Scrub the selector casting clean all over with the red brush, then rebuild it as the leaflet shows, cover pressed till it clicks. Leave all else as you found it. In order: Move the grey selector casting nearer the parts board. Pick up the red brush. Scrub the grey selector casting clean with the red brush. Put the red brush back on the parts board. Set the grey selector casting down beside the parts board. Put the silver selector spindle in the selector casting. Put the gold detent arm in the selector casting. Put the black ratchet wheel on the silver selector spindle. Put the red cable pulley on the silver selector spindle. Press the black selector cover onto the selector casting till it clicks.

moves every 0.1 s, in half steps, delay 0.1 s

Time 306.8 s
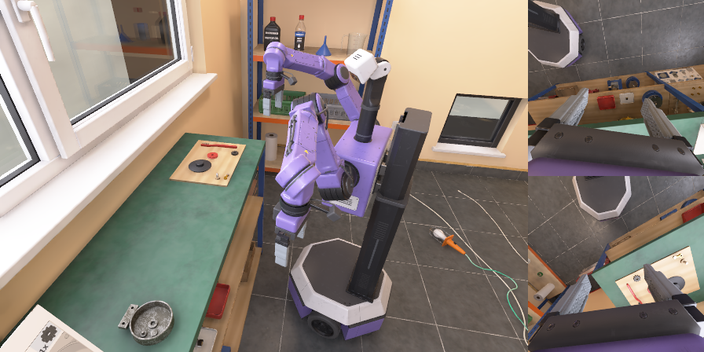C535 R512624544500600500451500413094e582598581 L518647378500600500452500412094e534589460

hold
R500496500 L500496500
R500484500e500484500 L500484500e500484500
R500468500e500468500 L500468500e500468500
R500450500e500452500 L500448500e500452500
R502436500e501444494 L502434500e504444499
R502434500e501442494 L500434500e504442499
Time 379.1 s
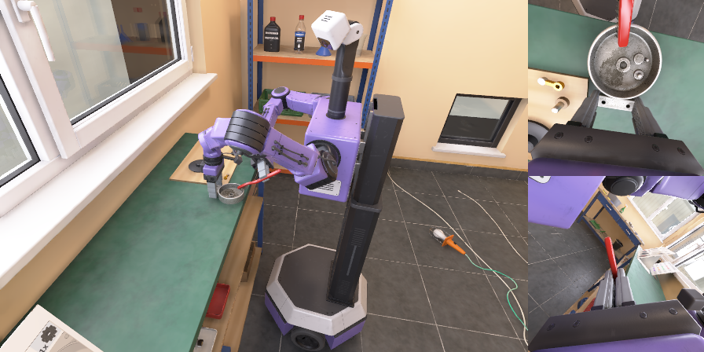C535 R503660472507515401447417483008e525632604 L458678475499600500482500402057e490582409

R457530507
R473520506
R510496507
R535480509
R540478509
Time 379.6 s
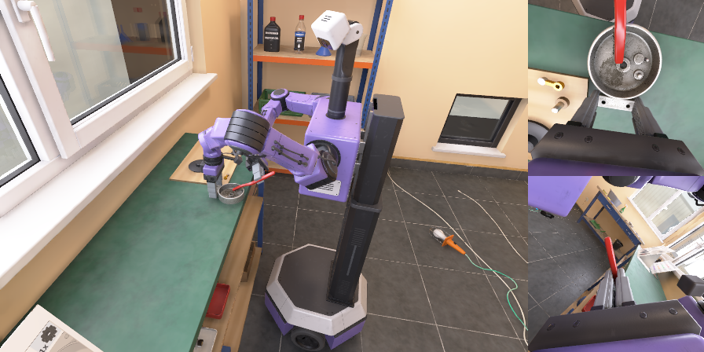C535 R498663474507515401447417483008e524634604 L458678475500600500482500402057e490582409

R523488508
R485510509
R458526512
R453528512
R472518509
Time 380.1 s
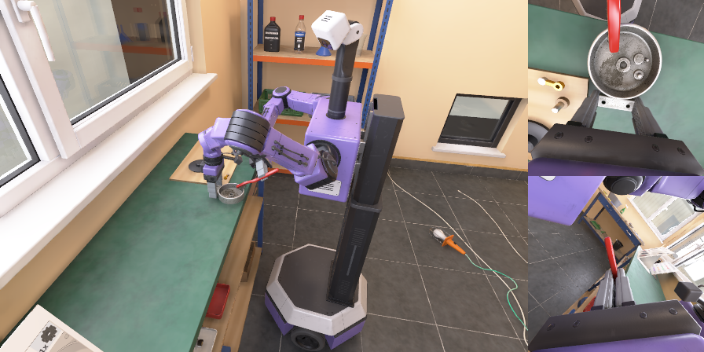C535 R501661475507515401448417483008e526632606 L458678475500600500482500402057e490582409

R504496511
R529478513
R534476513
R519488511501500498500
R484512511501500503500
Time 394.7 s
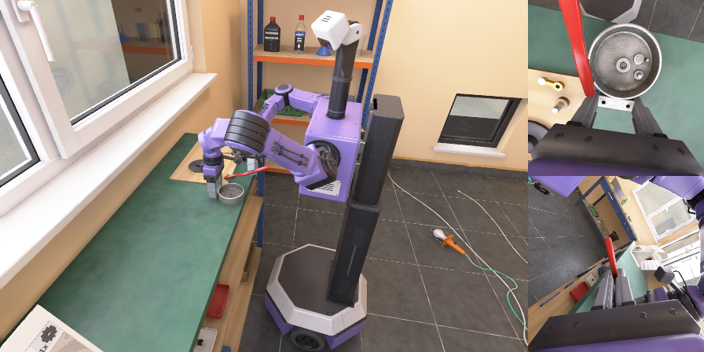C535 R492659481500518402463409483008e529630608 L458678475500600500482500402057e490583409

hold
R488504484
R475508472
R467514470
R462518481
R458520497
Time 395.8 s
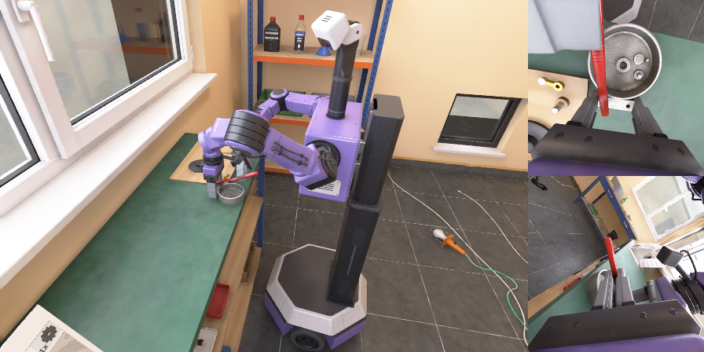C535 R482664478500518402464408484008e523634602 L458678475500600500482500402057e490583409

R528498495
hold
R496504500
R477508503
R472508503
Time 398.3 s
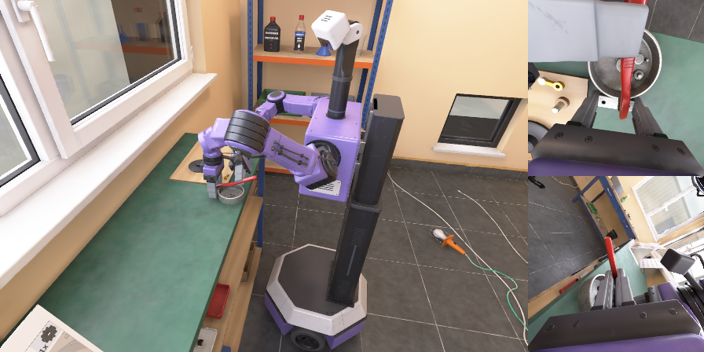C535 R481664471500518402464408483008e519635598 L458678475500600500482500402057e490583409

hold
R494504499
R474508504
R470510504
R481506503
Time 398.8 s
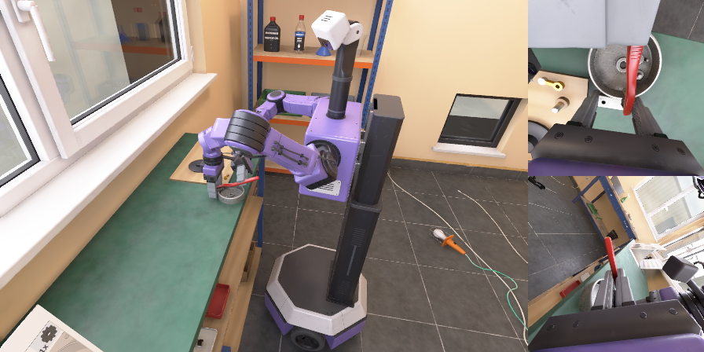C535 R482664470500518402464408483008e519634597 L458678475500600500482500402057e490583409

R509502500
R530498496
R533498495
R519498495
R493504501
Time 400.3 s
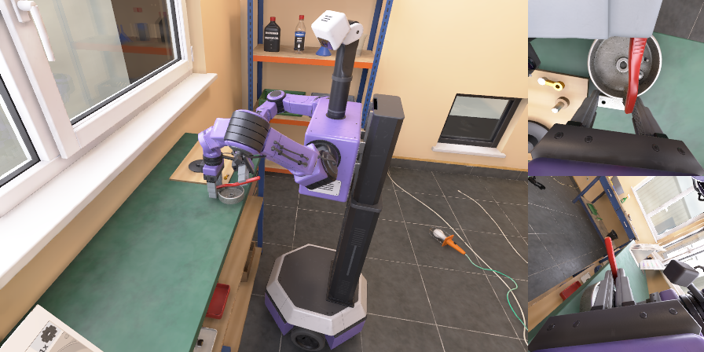C535 R483663470500518402464408483008e519634597 L458678475500600500482500402057e490583409

R481506503
R507502499
R530500496
R533498495
R523494497
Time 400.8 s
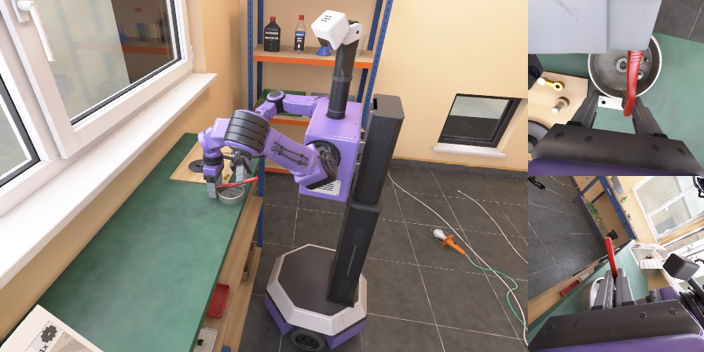C535 R482664470500518402464408484008e519634597 L458678475500600500482500402057e490583409

R512488499
R509480500
R522482501
R535486505
R538494523
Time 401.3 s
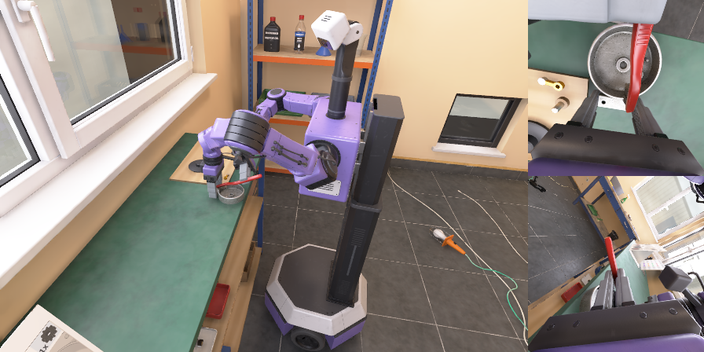C535 R486661470500518402463409483008e519632598 L458678475500600500482500402057e490583409

R530498546
R520496564
R515494566
R511494549
hold
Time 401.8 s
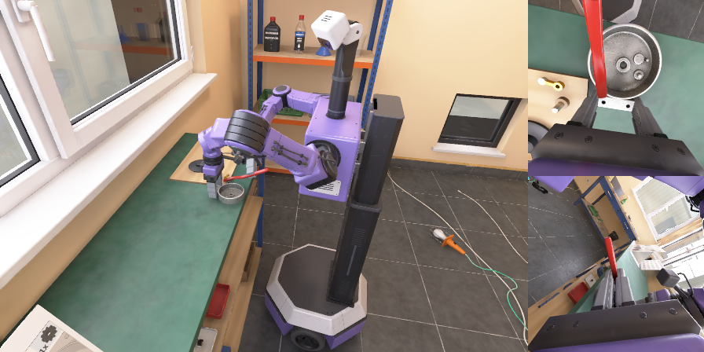C535 R491660479500518402463409483008e526630606 L458678475500600500482500402057e490583409

hold
hold
hold
R504494535509498500500
R507490569519498502500
R494496593533496504500e548406534
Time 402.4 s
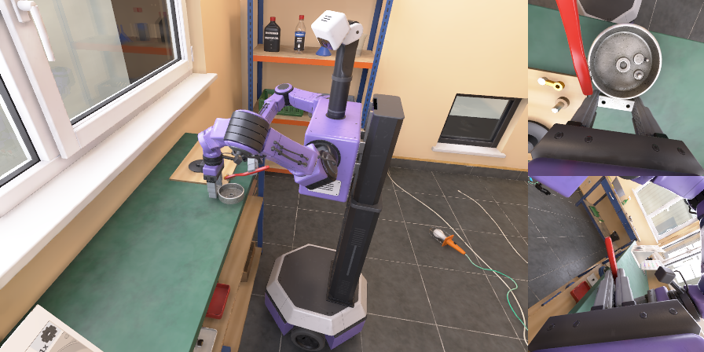C535 R492659483501520402463409481008e529629609 L458678475500600500482500402057e490583409

R476506599544494504500 L500504500500500500517
R459516598550492505500
R447518599555494505500
R445518600555494505500
R446518603555494505500
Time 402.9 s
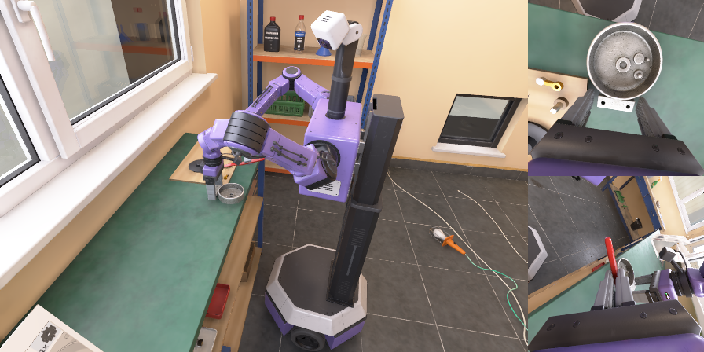C535 R487661502503547412467417454008e536610612 L457678475500600500482500402074e490583409

R448518604554494506500
R445518605556494507500 L500494500
R445516605556494507500 L498470499
R445516605557494505500 L496444500499500497500
R447514606555494505500e490454458 L488432503496500485500
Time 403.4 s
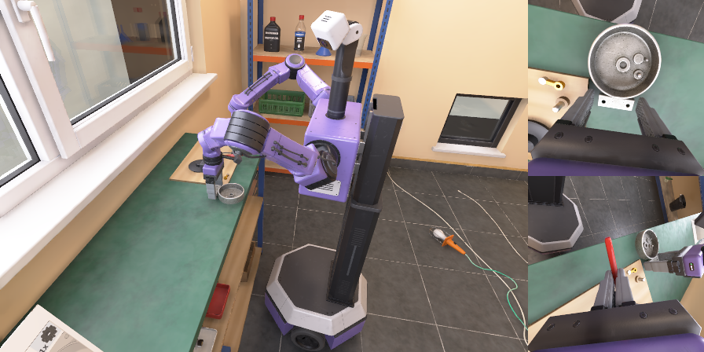C535 R477664523504576435472438427008e538595607 L457676475500600500482500402074e490583409

R447514606554494506500e487460459 L479436508494500469500
R446514607554494506500e484466458 L470452513493500457500
R443514608554494506500e481466454 L465466515491500450500
R444512607555494505500e478470451 L465474515491500450500
R444510607556494507500e476476450 L467478516491500450500
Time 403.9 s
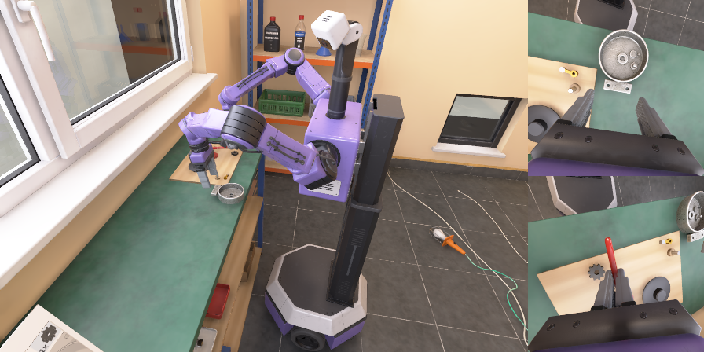C535 R466667544503594465477467408008e535587599 L453665477523597495482499402074e488582415

R446508607556494507500 L467476516491500450500
R449508602552494506500 L467476516491500450500
R462504575540496504500 L465476515491500450500
R476502544 L465478515492500453500
L473484512495502467500
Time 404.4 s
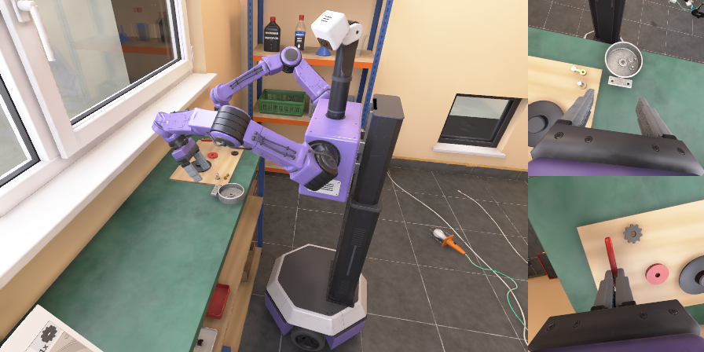C535 R457669562501600498481498402008e531584590 L446660480554583490482500402074e479590432

L484492506497502481500
hold
L501500498
hold
hold
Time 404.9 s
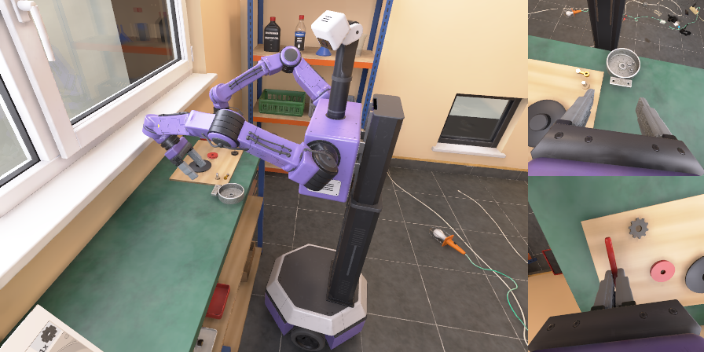C535 R456669564500600501481501402008e530583589 L443659481563576488481500402074e475596441

R503526499 L518492460500498511500
R503548499 L537486420504498521500e539440382
R505556498499498502500 L555478386506498531500e563426333
R503544497499498502522 L562478374508500536500e578442318
L565476373508502536500e592462322
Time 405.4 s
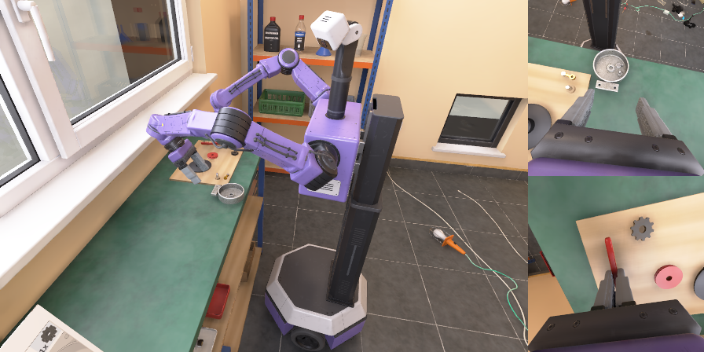C535 R456676563500600500482500402009e528585589 L449657469555583490483500402074e480589428

R500512500 L564476375506502536500e603484325
L563476377506502536500e614510332
L561476376504500535500e616548332
L558478383505500533500e607592342
L556480393505500528500e585650356
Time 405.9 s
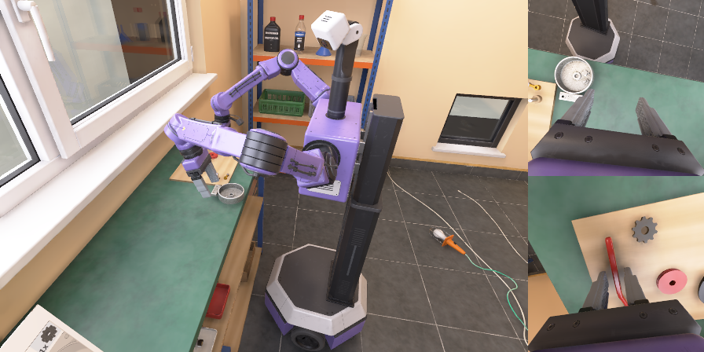C535 R457678563500600500482500402030e528586589 L461652444532595494483500402074e500586393

R500496500 L545484413503502523500e558678388
R499490497 L533490436501502518500e533660429
R500484496 L520494454501500513500
R500480496500498500500 L515494465498500510500
R501476494 L513494471499500508500
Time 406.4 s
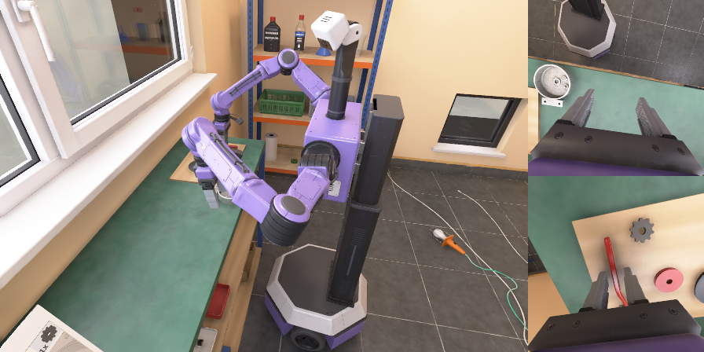C535 R457676563500600500482500402030e528586589 L468649429518598497482501402074e512616371

R501474494 L512494473499500506500
R500474491 L510494472501500507500
R501476494500498500500 L512496473501500507500
R501476492 L513496471501500507500
R501478483500496500500 L519494462500500509500
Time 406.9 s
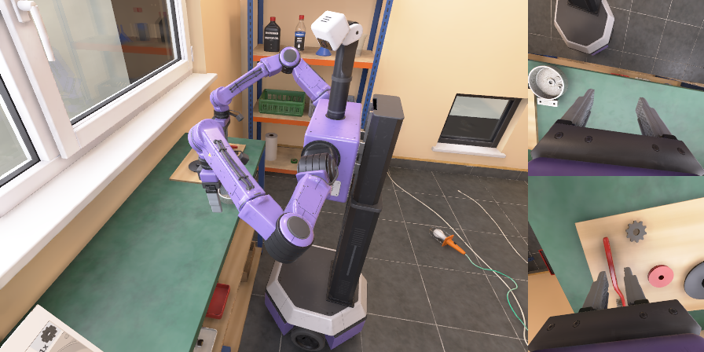C535 R457671561500600500483500401030e529584588 L471648424512599498482501402074e515628369

R499484447500488500500e490496483 L531486435503500519500
R500490410500478500500e478498466 L539482417503498523500
R500494380500472500500e469500451 L532482427500498520500
R503494370500470500500e468500440 L520490454
R501496369500470500500e467504435 L507496484498500504500
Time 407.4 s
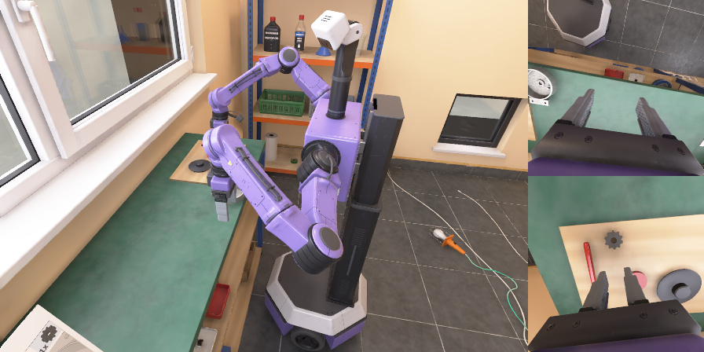C535 R457668548500600500495500400030e527583584 L476646412501600500482500402074e531632365

R500500371498468499500e468508433
R501498369498468499500e467510431
R502496367500468500500e469514427
R502496367500470500500
R502498367500470500500
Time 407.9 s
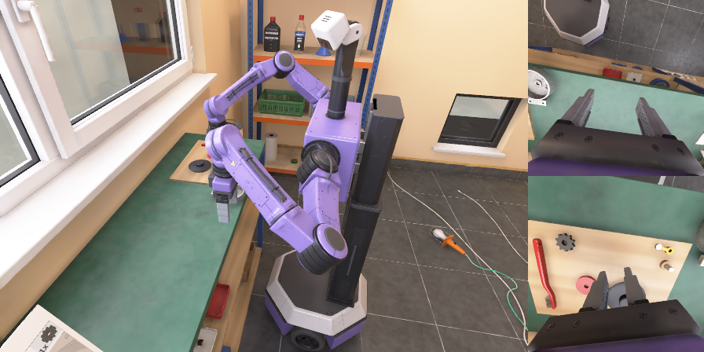C535 R457668522500600500516500401030e520584570 L477646411500600500482500402074e533632365

R501498369497470501500
R502498381497472501500
R501498418497480501500
R502498457
hold
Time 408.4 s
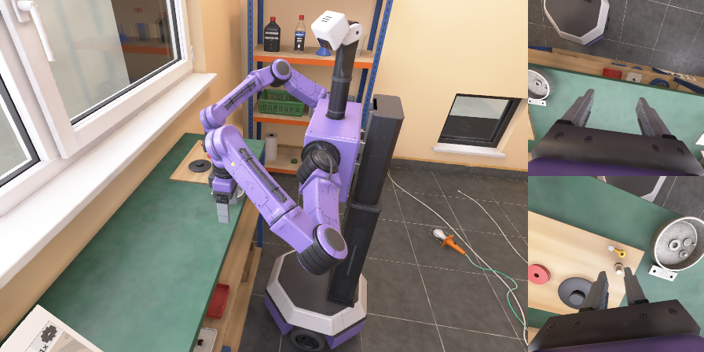C535 R457668499500600500534500406030e516588554 L477646411500600500482500402074e533632365

R501500498
R500500500500500500500
hold
hold
R499524502e492512503
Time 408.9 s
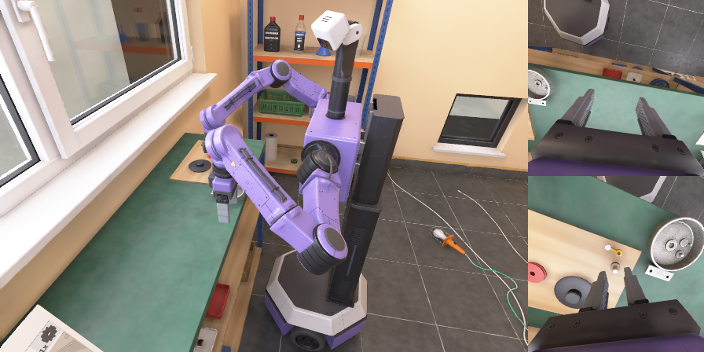C535 R457667498500600500535500406030e516588553 L477646411500600500482500402074e533632365

R500546504502500501500e488520501
R500552504
R499542502
R500524500
hold
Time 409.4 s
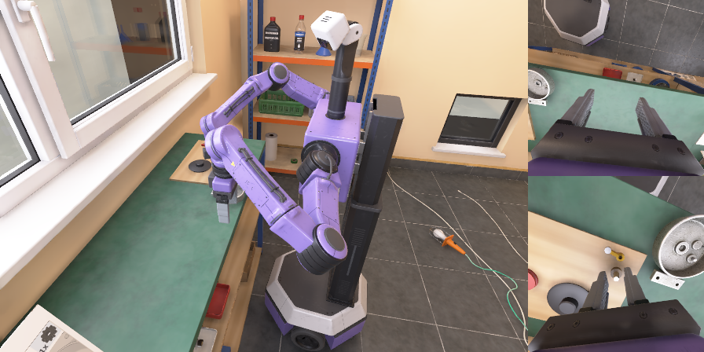C535 R456675499500600501535500406030e514591553 L477646411500600500482500402074e533632365

hold
R500500500500500500470
hold
hold
hold
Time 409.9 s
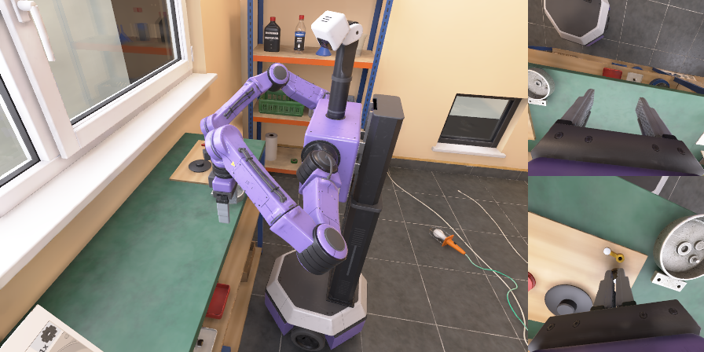C535 R456676498500600501535501406008e513592553 L477646411500600500482500402074e533632365

R502496501
R503472497500496500500
R507450490500490500500
R515448476500476500500
R525466463500464500500
R529484454500454500500
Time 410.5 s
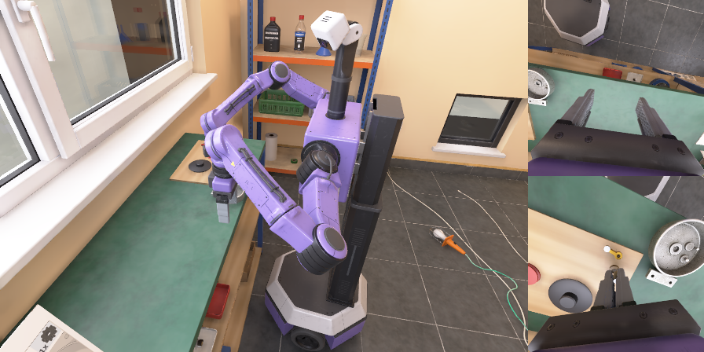C535 R457670497500600501539501408008e515590553 L477646411500600500482500402074e533632365

R531492450500450500500e496506489
R532492448498448499500
R534492447498448499500
R533494449500448500500
R533496449500448500500
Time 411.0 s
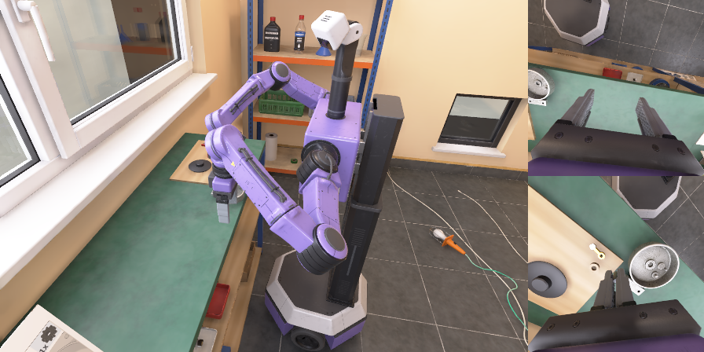C535 R463667487500600500567500426008e514590550 L477646411500600500482500402074e533632365

R532500448500448500500
R532504448500448500500
R532508448500448500500e493522477
R530510452500444500500e491526481
R522508464500420500500e485534495
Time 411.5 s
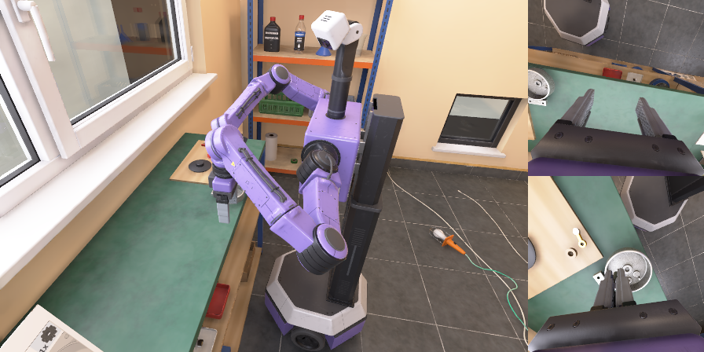C535 R470667477500600500589500454008e514592546 L477646411500600500482500402074e533632365

R513504481500398500500
R505502493498412499500
hold
R500500500
hold
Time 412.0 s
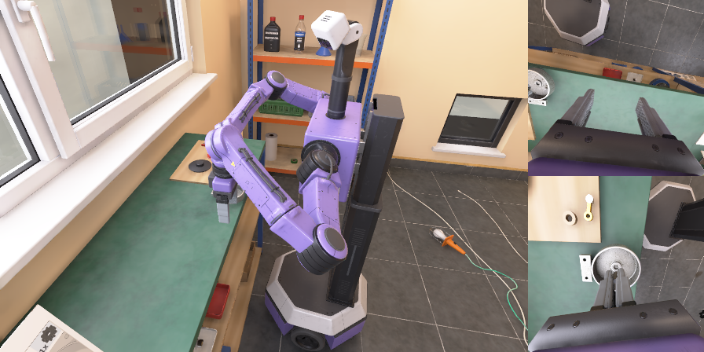C535 R472669473500600500600500506008e511598546 L477646411500600500482500402074e533632365

hold
hold
R500524500
R500544500
R500552500502498501500
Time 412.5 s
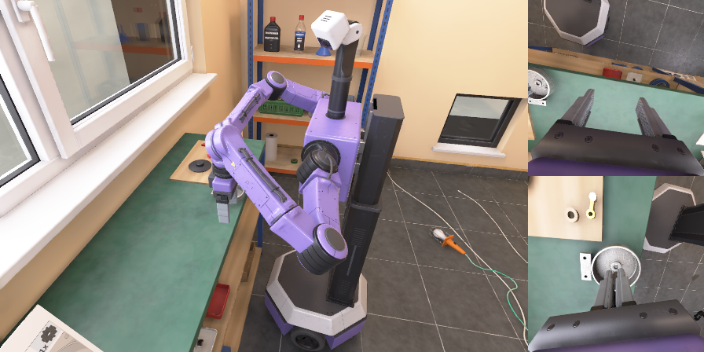C535 R472669473500600500600500508008e511599546 L477646411500600500482500402074e533632365

R500542500
R500530500
R502522501
hold
R500510500
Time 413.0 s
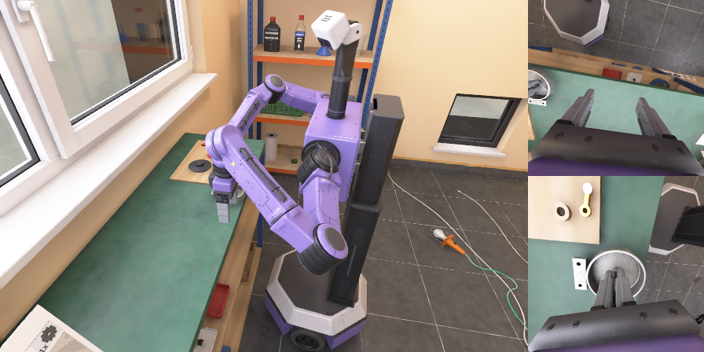C535 R472677473500600501600500509008e510602545 L477646411500600500482500402074e533632365

hold
hold
R500506500500500500514
hold
hold
hold
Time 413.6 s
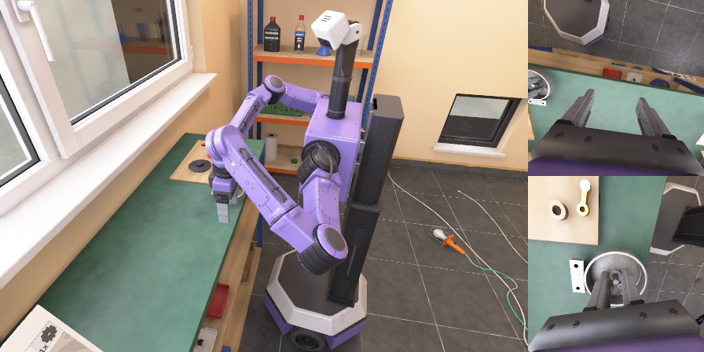C535 R472678473500600501600500509022e510602545 L477646411500600500482500402074e533632365

R499482502e500498504
R499452502e505486509
R494438515500490500504
R489448535500476500500
R482472555500462500509
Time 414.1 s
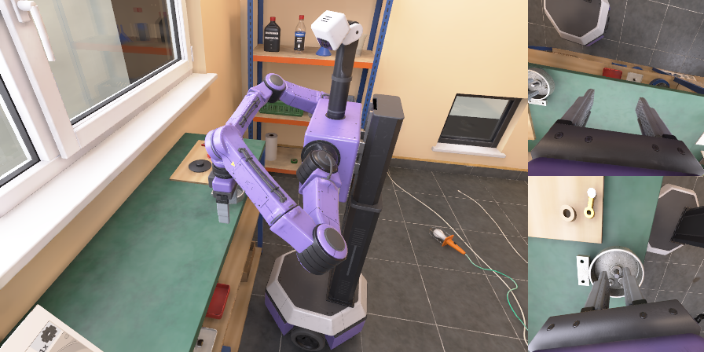C535 R472672473499600500599501511026e510601546 L477646411500600500482500402074e533632365

R479490567500454500500
R477498573501450498508
R476500575501448498500
R477500573501448498500e495524566
R477498573500448500500e497526566
